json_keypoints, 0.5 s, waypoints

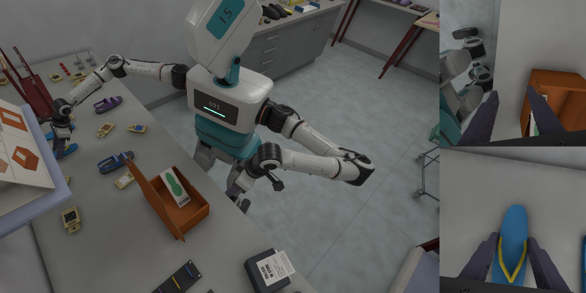R 550 -641 837, 45 -15 -88, -32 -95 0, 52. L 336 211 1017, 0 -32 -95, 100 -1 1, 50. Base. Camera 738 348 1730, -58 -30 -76, -52 85 6
{"right": {"points": [496.4, -622.9, 942.6, 561.6, -606.7, 836.7, 538.7, -675.4, 836.9]}, "left": {"points": [335.7, 249.0, 1130.9, 370.7, 210.5, 1017.3, 301.1, 211.3, 1016.9]}, "base": [0.0, 0.0, 0.000]}

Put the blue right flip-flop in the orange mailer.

{"right": {"points": [482.9, -618.8, 964.9, 546.9, -605.4, 859.0, 526.0, -668.1, 859.0]}}
